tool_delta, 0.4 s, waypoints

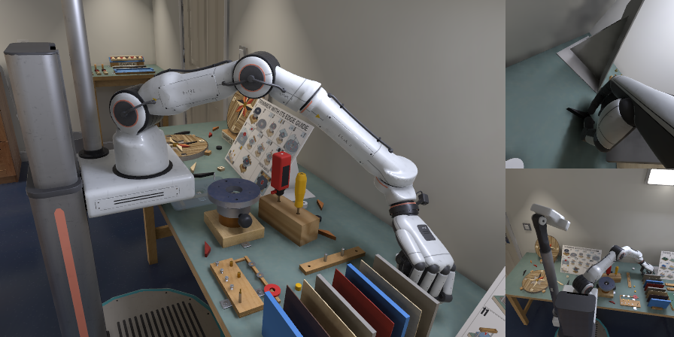R 401 606 641, -14 98 -17, 44 -9 -89, 0, tips 24 50 154, 26 80 157, 9 62 97, -14 58 86, -30 57 78. Base. Camera 1434, 2 41 91, 100 -4 0

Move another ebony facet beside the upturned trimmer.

R473479400500500495501t500504499i500497499m500500497r499501498l500501498 B500500500
